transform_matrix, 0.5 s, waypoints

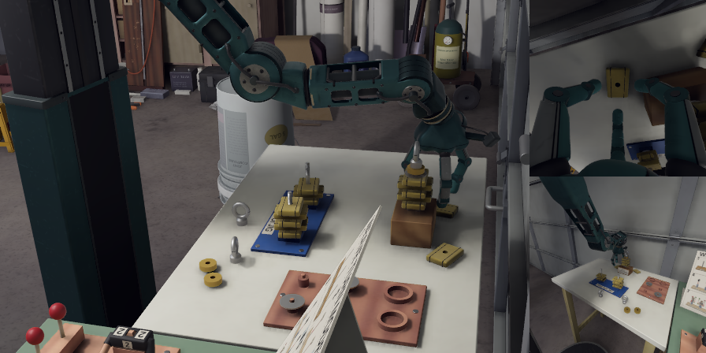R 555 229 43, 0 0 -100, -52 -85 0, 57, tips 0 -37 153, 32 18 153, -32 19 152. Base. Camera 904 -974 647, -47 78 -42, 87 50 -5
matrix: 0.853 -0.522 -0.004 0.555 -0.522 -0.853 0.003 0.229 -0.004 0.000 -1.000 0.043; gripper: 0.057; thumb: 0.000 -0.037 0.153; index: 0.032 0.018 0.153; middle: -0.032 0.019 0.152
base: 0.000 0.000 0.000

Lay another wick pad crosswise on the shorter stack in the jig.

matrix: 0.849 -0.528 -0.002 0.556 -0.528 -0.849 0.002 0.228 -0.003 -0.001 -1.000 0.014; index: 0.032 0.019 0.153; middle: -0.032 0.018 0.152
